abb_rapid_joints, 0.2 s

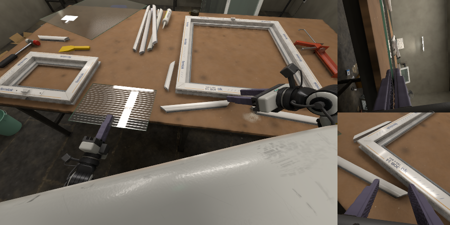R joints -30 39 32 135 -124 68 -5, 407 -369 126, 68 18 -71, 25 -97 0, 64. L joints -22 21 -12 102 -6 14 -70, 475 183 33, 93 -36 -3, 3 -1 100, 4. Torso joints 390. Base. Head -13 58. Camera 138 -15 544, 51 -12 -85, -22 -97 0
T_ROB_R: MoveAbsJ [-29.8,39.5,32.4,134.9,-123.7,67.6,-5.1], vmax, fine, tool0;
T_ROB_R: g_MoveTo 63.9;
T_ROB_L: MoveAbsJ [-22.2,21.2,-12.4,101.6,-5.7,13.9,-70.1], vmax, fine, tool0;
T_ROB_L: g_MoveTo 3.8;
Set_torso [390.3];
Set_base [0.0,0.0,0.0];
Set_head [-12.8,58.3];

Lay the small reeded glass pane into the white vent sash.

T_ROB_R: MoveAbsJ [-30.0,39.4,32.5,134.9,-123.7,67.6,-5.2], vmax, fine, tool0;
T_ROB_L: MoveAbsJ [-23.7,23.1,-11.1,109.8,-5.3,9.7,-68.7], vmax, fine, tool0;
T_ROB_L: g_MoveTo 0.0;
Set_base [-0.1,0.0,0.0];
